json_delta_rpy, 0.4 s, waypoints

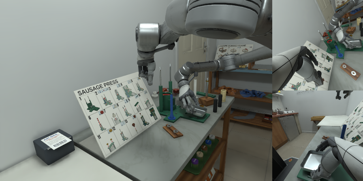R 491 0 796, -62 0 -79, 0 100 0, 71, tips 12 9 134, 26 92 136, 7 99 135, -11 47 61. L 582 303 1002, 0 0 -100, -71 70 0, 11, tips 17 -31 122, 18 -70 123, 7 -47 80, -11 -43 71. Base. Camera 146 897 1202, 63 -72 -30, -77 -64 -7

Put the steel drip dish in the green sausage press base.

{"right": {"position": {"x": 0.7, "y": -0.2, "z": -3.0}, "rotation": {"roll": 0.0, "pitch": -0.1, "yaw": -0.1}, "grip": 0.54, "thumb": {"thumb_x": -4.0, "thumb_y": 16.0, "thumb_z": -1.0}, "index": {"index_x": -0.6, "index_y": -0.3, "index_z": 0.9}, "middle": {"middle_x": 0.5, "middle_y": -13.9, "middle_z": -1.9}, "ring": {"ring_x": 0.0, "ring_y": 0.1, "ring_z": 0.0}}, "left": {"rotation": {"roll": 0.1, "pitch": 0.0, "yaw": 0.0}, "thumb": {"thumb_x": -0.2, "thumb_y": 0.0, "thumb_z": 0.0}, "index": {"index_x": 0.0, "index_y": 0.2, "index_z": -0.1}, "middle": {"middle_x": 0.0, "middle_y": -0.1, "middle_z": 0.2}, "ring": {"ring_x": 0.0, "ring_y": 0.0, "ring_z": 0.1}}, "base": {"forward": 0.0, "left": -0.1, "turn_left": 0.0}}
